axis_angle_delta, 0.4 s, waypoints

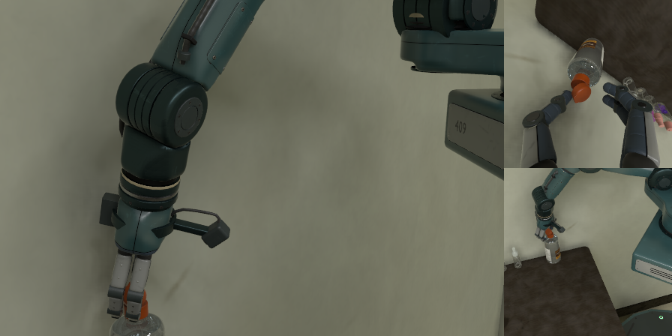R 559 53 175, 20 -20 -96, 14 97 -18, 40, tips 0 -28 122, 10 26 123, -10 26 123. Camera 477 673 484, -8 -96 -26, -100 8 0

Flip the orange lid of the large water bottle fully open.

position: 0.2 2.6 0.8; rotation: 0.99 -0.15 -0.03 0.5; gripper: 4.0; thumb: 0.0 0.1 0.0; index: 0.0 0.1 0.0; middle: 0.0 0.0 0.0
